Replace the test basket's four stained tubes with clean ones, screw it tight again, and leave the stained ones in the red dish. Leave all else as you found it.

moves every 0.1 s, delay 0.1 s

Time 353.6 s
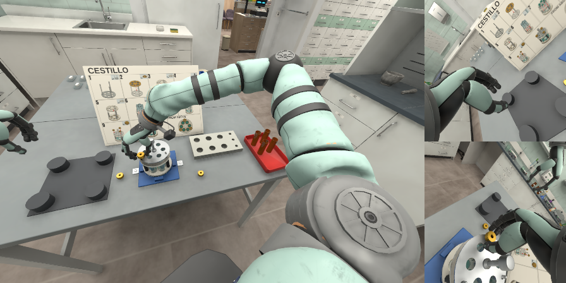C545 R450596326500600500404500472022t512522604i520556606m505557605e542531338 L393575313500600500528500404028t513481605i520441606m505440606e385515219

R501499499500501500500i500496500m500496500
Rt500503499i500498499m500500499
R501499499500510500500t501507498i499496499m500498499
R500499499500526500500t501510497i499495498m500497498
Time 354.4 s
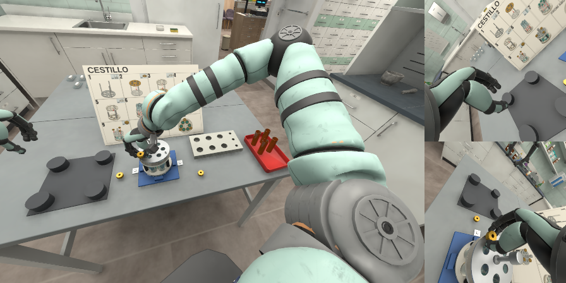C545 R451596325501600499404501530015t511526604i520553605m506554604e539520334 L393574313500600500528500404028t513481605i520441606m505440606e385515219

R500498499501548500500m499495499e464487488
R500498498501551500500
R499498498501551500500
R499498499501551499500e450482470
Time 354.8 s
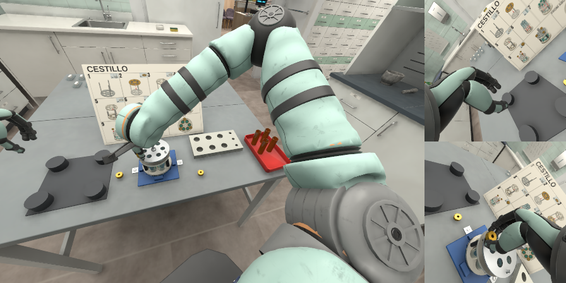C545 R451596325499600499449501586015t512525604i520553605m505553605e526514329 L393574313500600500528500404028t513481605i520441606m505440606e385515218

R500498499500551499500e449481462
R500498498501538499500
R500498498501517499500
hold
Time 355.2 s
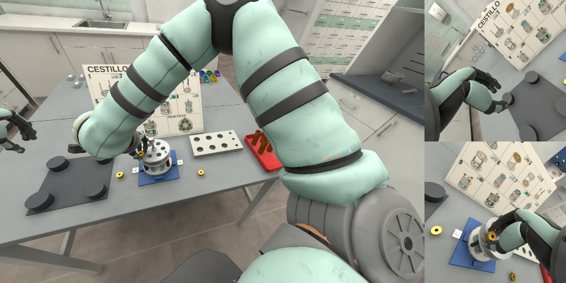C545 R451596326500600500508500600015t511525604i520552605m505553605e507507317 L393574313501600500528500404028t513481605i520441606m505440606e385515219

hold
Rt504510497i499495499
Rt502505499i500498500m500498499
R501498499500495500500t499500500i500500499m500501500
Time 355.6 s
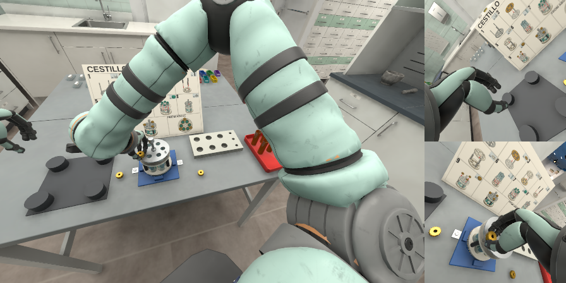C545 R451596325500600500509500600015t512526604i520553605m505553605e506506315 L393574313500600500528500404028t513481605i520441606m505440606e385515218

R501498499500477500500t500499500i500501500
R501499499500459500500t500498500i500501500m500501500
R502499500499452500500t500498500i500501500m500501500
R503499500499450501500
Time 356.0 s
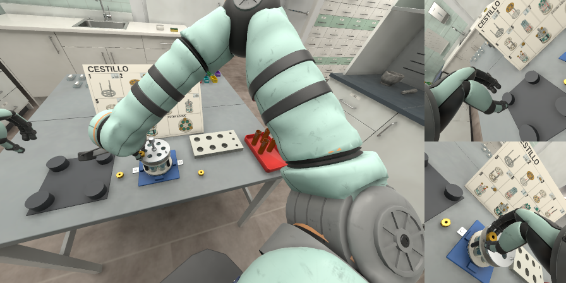C545 R451596325501600500467500594019t511523604i520554605m505556605e514508322 L393574313501600500528500404028t513481605i520441606m505440606e385515218

R502499500500449501500
R502499500500450500500e540519518
R502499500499453500500t501499500i500501500
R501499500499456501500
